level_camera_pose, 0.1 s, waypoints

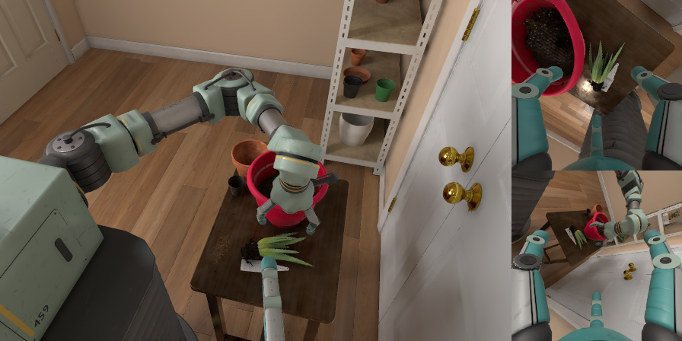R 16 451 162, -3 52 86, 85 -43 29, 142, tips 0 -82 147, 71 41 147, -71 41 147. L 76 699 518, 0 98 21, 73 14 -67, 111, tips 0 64 147, 55 -32 147, -55 -32 147. Camera 1564, 0 73 68, 100 0 0
R504613291497552586585457529142t500500500i500500500m500500500 L519675379500598521573514433111t500500500i500500500m500500500

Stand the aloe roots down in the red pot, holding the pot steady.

R504613290 L517690371495597522574518435111t500501500
